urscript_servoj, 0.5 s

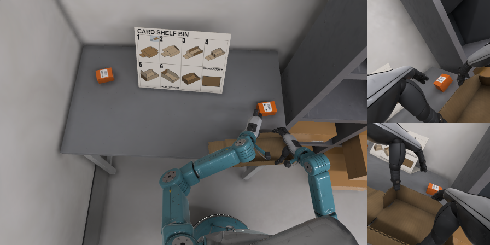R joints 20 13 -16 114 21 -79 28, 499 -123 65, 2 35 -93, 100 3 4, 96, tips 17 -23 116, 22 117 117, 5 118 117. L joints 51 14 -59 99 7 -67 60, 561 -27 117, 27 -26 -93, -94 14 -32, 96, tips 15 12 123, 21 -106 124, 4 -106 125. Torso joints 315. Base. Camera 141 238 1167, 37 4 -93, 9 -100 -1
servoj([0.3539, 0.2250, -0.2765, 1.9868, 0.3634, -1.3744, 0.4952]) # right
rq_move(0) # right
set_thumb([0.017, -0.023, 0.116]) # right
set_index([0.022, 0.117, 0.117]) # right
set_middle([0.005, 0.118, 0.117]) # right
servoj([0.8864, 0.2395, -1.0226, 1.7341, 0.1176, -1.1762, 1.0497]) # left
rq_move(0) # left
set_thumb([0.015, 0.012, 0.123]) # left
set_index([0.021, -0.106, 0.124]) # left
set_middle([0.004, -0.106, 0.125]) # left
set_torso([0.315])
set_base([0.000, 0.000, 0.0000])

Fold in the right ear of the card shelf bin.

servoj([0.3420, 0.2259, -0.2803, 1.9813, 0.3614, -1.3555, 0.4873]) # right
set_thumb([0.014, 0.002, 0.124]) # right
set_index([0.020, 0.094, 0.123]) # right
set_middle([0.005, 0.104, 0.120]) # right
servoj([0.7661, 0.4286, -1.0436, 2.1107, 0.1291, -1.2593, 1.0517]) # left
set_middle([0.004, -0.107, 0.125]) # left
set_base([0.000, 0.000, -0.0001])
